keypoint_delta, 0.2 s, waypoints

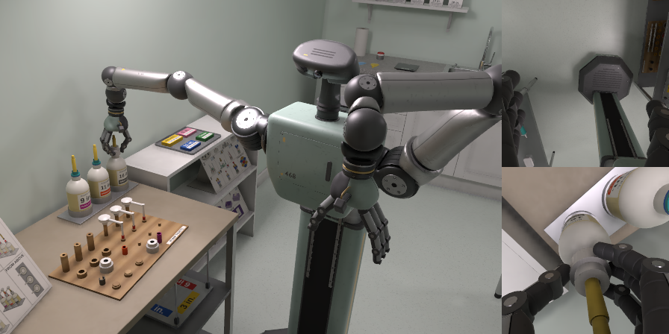R -507 759 1659, -7 100 -4, -84 -8 -53, 35, tips 0 -23 144, 23 17 145, 0 30 147, -23 18 145. L 219 520 758, 0 100 0, -83 0 56, 126, tips 0 76 145, 23 -74 147, 0 -74 147, -23 -74 147. Base. Camera 940, 2 44 90, 100 -5 0

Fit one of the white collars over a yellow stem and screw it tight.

R503500496491499484504502535t500516494i500497498m500476493r500492498 L499500500501500500501500500 B500500500
